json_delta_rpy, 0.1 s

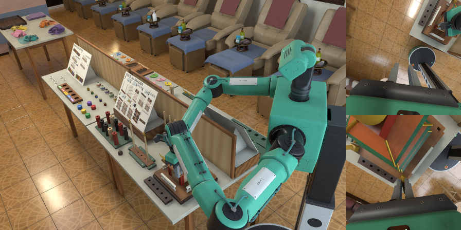R 563 110 1002, 1 -2 -100, -97 -22 -1, 8. L 451 363 1278, 0 -1 -100, -30 -95 1, 26. Base. Camera 103 1170 2166, 33 -75 -57, -93 -36 -7

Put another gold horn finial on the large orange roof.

{"right": {"grip": 0.24}}
